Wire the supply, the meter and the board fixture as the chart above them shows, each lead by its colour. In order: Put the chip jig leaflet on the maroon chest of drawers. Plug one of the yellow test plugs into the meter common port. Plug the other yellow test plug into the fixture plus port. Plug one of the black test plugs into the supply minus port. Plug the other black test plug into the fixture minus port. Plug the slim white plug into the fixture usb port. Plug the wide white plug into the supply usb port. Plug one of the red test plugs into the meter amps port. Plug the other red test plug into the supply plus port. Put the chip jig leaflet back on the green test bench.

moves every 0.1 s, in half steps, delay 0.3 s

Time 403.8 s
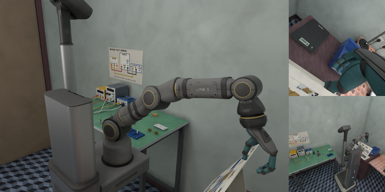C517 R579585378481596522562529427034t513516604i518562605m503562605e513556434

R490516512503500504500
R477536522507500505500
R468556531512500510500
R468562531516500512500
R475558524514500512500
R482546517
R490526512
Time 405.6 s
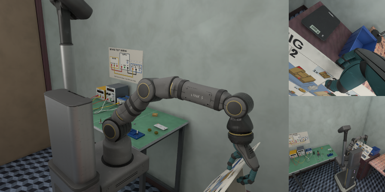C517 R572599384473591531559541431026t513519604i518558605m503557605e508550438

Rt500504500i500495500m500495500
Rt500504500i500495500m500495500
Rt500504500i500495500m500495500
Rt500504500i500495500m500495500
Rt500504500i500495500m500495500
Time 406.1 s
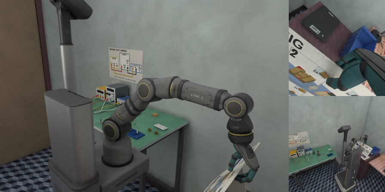C517 R572599384473591531559541431013t513525604i518551605m503550605e508550438

Rt500504500i500495500m500495500
Rt500504500m500499499
Rt500502500m500498499
Rt500508497i499494497m501495497
Rt501517493i499488494m501492496
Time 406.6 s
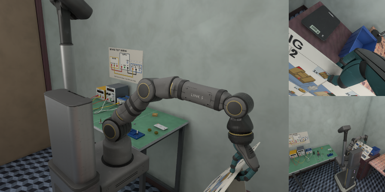C517 R572599384473591531559541431002t513530605i518544606m503544606e508550438

Rt503523489i498485492m501490495
Ri498486493
hold
R497494505500500498500m500490495
R477480522493500493500i498485493
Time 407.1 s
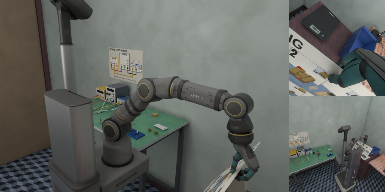C517 R572599384473591531559541431000t513532604i520541605m504543605e508550438

R454466543484500486500
R433458563477500481500
R427454568477500481500
R442442555486500486500
R458424541
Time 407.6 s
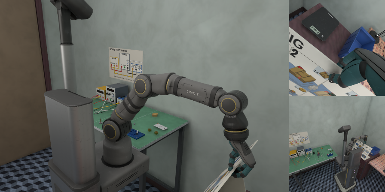C517 R568596388478594526561534429000t513532604i519541605m503543606e497541447

R468402531
R468388529500500502500
R468378527
R472380518
R486394500
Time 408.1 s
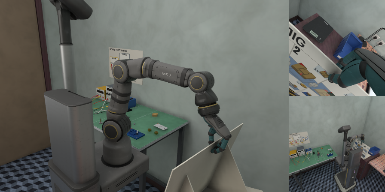C517 R557581398486597517564522426000t513532604i519541605m503542605e481535455

R498418486
R506450483
hold
hold
hold
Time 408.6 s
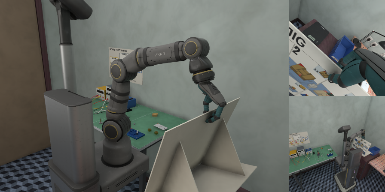C517 R552558399486597518564523426000t513532604i519541605m503542605e484536454

R500498502
hold
hold
hold
hold
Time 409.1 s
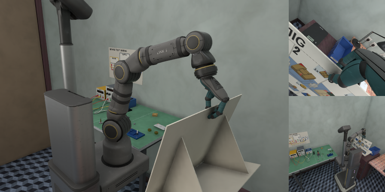C517 R553557398485597518564523426000t513532604i519541605m503542605e485536453

B500501500
B500506500
R500500502 B501513500
R499498504 B502522500
B503529501
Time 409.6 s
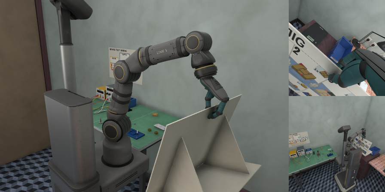C517 R552557398485597518564523426000t513532604i519541605m503542605e484536454

B503536501
B503542501
B504548500
B504554500
B505559501
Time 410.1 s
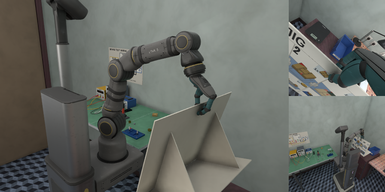C517 R543557409485597518564523426000t513532604i519541605m503542605e474536466

B505564501
B505568501
B505571501
B506573501
R500498502 B506575501
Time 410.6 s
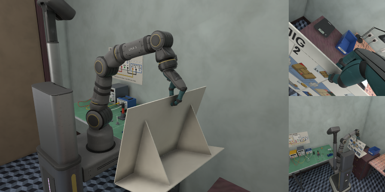C517 R523557430485597518564523427000t513532604i519541605m503542605e453536488

B506577501
B506577501
B506577501
B506575501
B506573501
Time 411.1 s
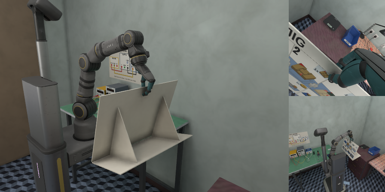C517 R497557459485597518564523427000t513532604i519541605m503542605e426536516

B506571501
B505568501
B505563501
Rt504522489i497485492 B505558501
B504553501
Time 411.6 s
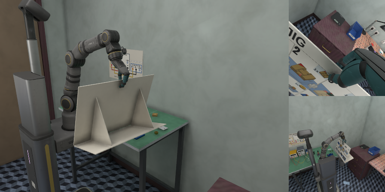C517 R471557486485597517564523427000t513532604i519541605m503542605e400536543

B503548501
B503542500
B503535500
B503527500
B502520501
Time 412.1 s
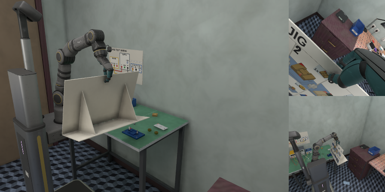C517 R452557507485597517565523427000t514532604i518541605m503542605e382536562

B501513500
hold
hold
hold
hold
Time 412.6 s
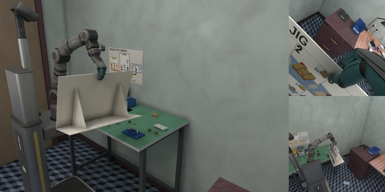C517 R444557515485597517565523427000t514532604i518542605m503542605e376536569

hold
R510494525
R520492552500498500500
R533488584500492500500
R540488603500486500500
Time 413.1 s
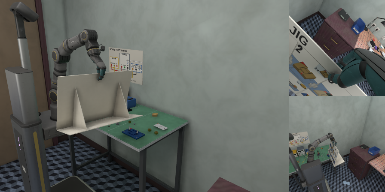C517 R444557515485597517565523427000t514532604i518542605m503542605e376536569

R543486613500478500500
R542486617500472500500
R538486620500466502500t502522490m501493496
R534486620500462502500
R526488619502458500500
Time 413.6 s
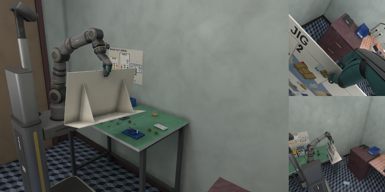C517 R452555534484597516571522433000t514532604i518542605m503542605e374535573

R518490621502454500500
R508492620502450500500
R502492621500448500500
R496494620500446500500
R490494619500444500500
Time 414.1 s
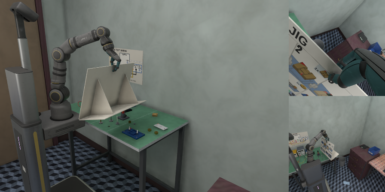C517 R457553560480597510588523458000t514532604i518542605m503542605e373535576

R483496616500444502500
R479498614500444502500
R475500613500444502500
R468500612502444500500
R458502609502444500500
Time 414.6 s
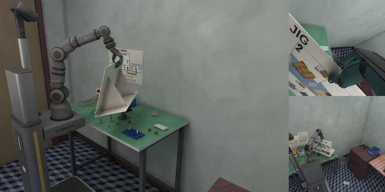C517 R455552585477597501597523497000t514532604i518541605m503542605e370535578

R449504605502446500500
R438506600500446500500
R431508595500448500500
R422510589500452500500
R415512584500456502500
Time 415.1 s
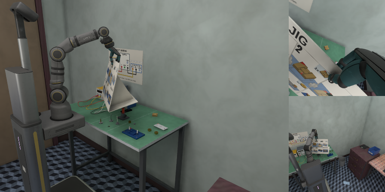C517 R447553609479597491590523537000t514532604i518541605m503542605e366534578

R408514576500460502500
R404516571500464502500
R398516564500470500500e448506490
R394518558500476500500
R393518553500484502500
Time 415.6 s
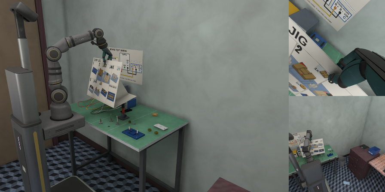C517 R429556627483597485572523565000t513532604i518541605m503542605e357535577

R390518551500490502500
R392518549
R392520549
R396520548
R402518545
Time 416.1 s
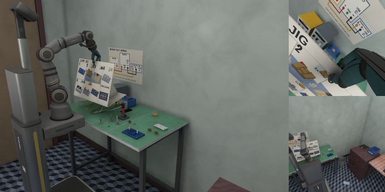C517 R405560640486597482562523575000t513532604i518541605m503542605e346537573

R419514537e475510498
R439508527e480508501
R466504515
hold
hold
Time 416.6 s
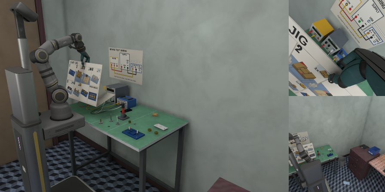C517 R383565649486597482562523575000t513532604i518541605m503542605e340539572

hold
hold
hold
R504498499
R506498499
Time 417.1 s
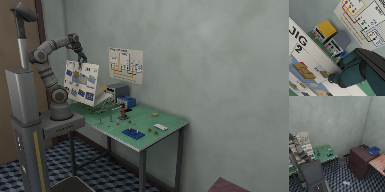C517 R380565650486597482562523575000t513532604i518541605m503542605e339539572

hold
Rt502523490i498486493
hold
hold
R498520500
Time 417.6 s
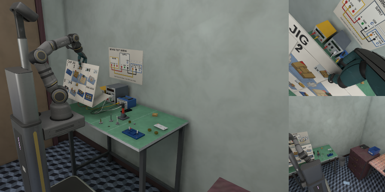C517 R381565650486597482561523576000t513532604i518541605m503542605e339539572

R494542501500502500500
R490564501
R488572502500504500500
R490578501
R494576503
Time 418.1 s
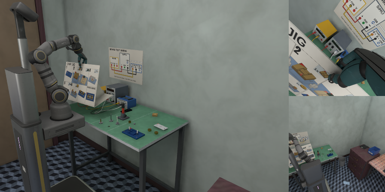C517 R380570650485597482562523575000t513532604i519541605m503542605e337540570

R513562516
R529544532
R541532542
R538528541
R526526526
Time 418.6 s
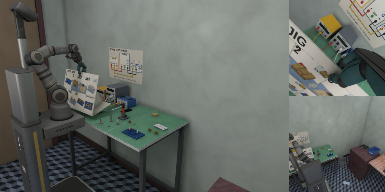C517 R379585652485597482563523574000t513532604i519541605m503542605e337540570

R514524512
R512520512496500503500
R519516519495500505500
R529514530491500507500
R531514532491500507500
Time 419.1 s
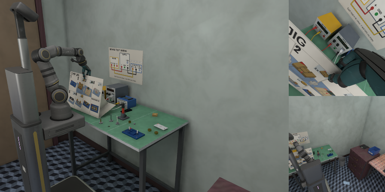C517 R384592658485597482563523574000t513532604i519541605m503542605e343538575

R529514532491500509500
R529514530491502507500
R521510521
R512504510498500502500
hold
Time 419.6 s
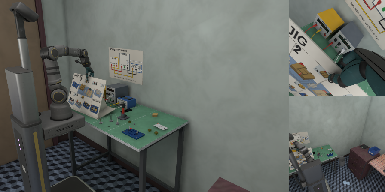C517 R390595664480595476561532572000t513532604i519541605m503542605e359535583

hold
R502498500500500500500
hold
hold
R502500500t502518493i498489495m501494497
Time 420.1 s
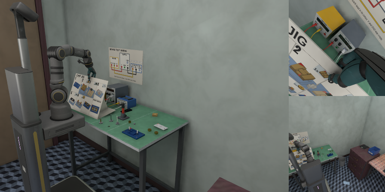C517 R391596666478594474561534572000t513532604i519541605m503542605e363535584

Rt501506498i499496499m500498499
Rt500499500i500501500m500501500
Rt499499500
Rt499498500i500502500m500502500
Rt500499500i501506501m500503500
Rt500496500i501509500m500507500
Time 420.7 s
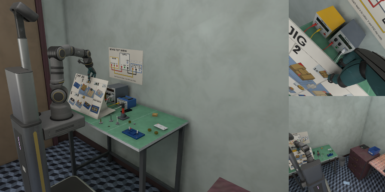C517 R391596667478594474561534572000t514530604i520542606m503544606e363535584

Rt500489500i500517499m500513500
Rt500486500i499522496m500512499
Rt500490500i498519497m500512500
Rt500496500i498507500
Ri499499502
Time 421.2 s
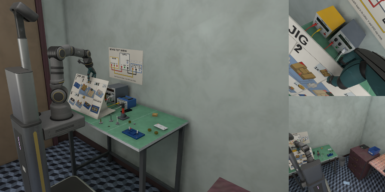C517 R391596666478594474561534572018t513522605i520553605m503553606e363535584

hold
hold
hold
hold
R502496500
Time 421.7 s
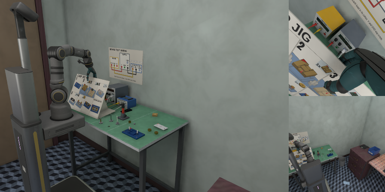C517 R391596666478594474561534572034t513516605i518563605m503562605e363535584

R505486503502500498500
R507472507505500495500
R512454514509500493500
R517442518511500492500
R519432521513500490500
R519426521513500490500
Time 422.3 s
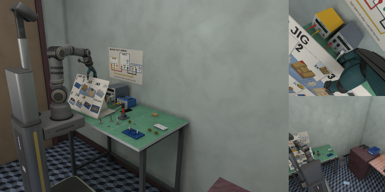C517 R392593668480595477562531572034t513516605i518563605m503562605e362535584

R512420512509500491500
R500418498505500495500
R480424475e454502491
R458434452
R441454432
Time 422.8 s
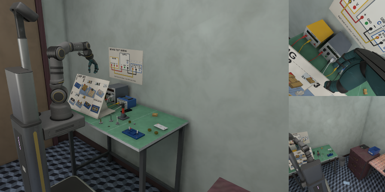C517 R395576671487598484564521574034t513516605i518563605m503562605e362535584

R432472423
R436486427
R448494437
R470500460
hold
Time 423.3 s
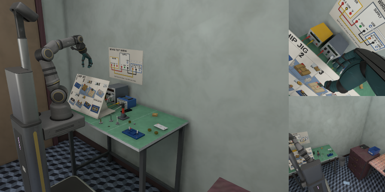C517 R383567658487598485564520575034t513516605i518563605m503562605e342538576

hold
R502500500
hold
hold
hold
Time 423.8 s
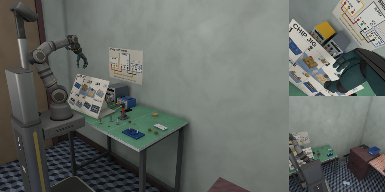C517 R379567653487598484564520574034t513516605i518563605m503562605e337540573

hold
hold
hold
hold
hold
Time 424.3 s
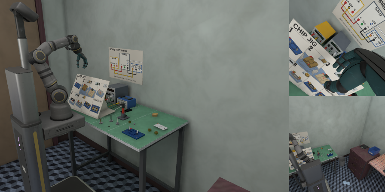C517 R379567653487598484564520574034t513516605i518563605m503562605e337540573

hold
hold
hold
hold
hold
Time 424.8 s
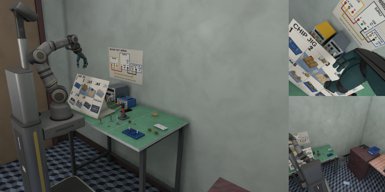C517 R379567653487598484564520574034t513516605i518563605m503562605e337540573

done
